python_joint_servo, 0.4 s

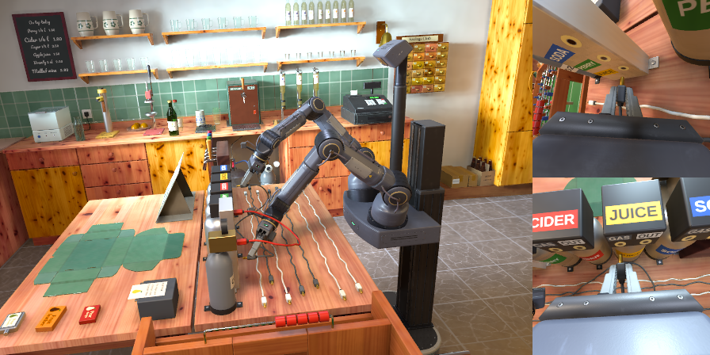R joints -10 41 21 80 -61 50 53, 637 -63 230, 56 0 -83, 0 -100 0, 15. L joints -9 54 -9 92 -103 48 71, 640 291 74, 57 58 -58, 0 -71 -70, 15. Torso joints 497. Base. Camera 688 1578 823, -9 -94 -33, -99 11 -5
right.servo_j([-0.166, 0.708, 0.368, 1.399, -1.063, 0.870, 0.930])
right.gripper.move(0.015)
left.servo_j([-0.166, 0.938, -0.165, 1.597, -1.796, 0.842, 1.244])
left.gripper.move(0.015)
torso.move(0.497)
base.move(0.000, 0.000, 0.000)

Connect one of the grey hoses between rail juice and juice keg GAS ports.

right.servo_j([-0.163, 0.707, 0.367, 1.398, -1.063, 0.867, 0.930])
right.gripper.move(0.000)
left.servo_j([-0.166, 0.938, -0.167, 1.599, -1.798, 0.843, 1.242])
left.gripper.move(0.000)
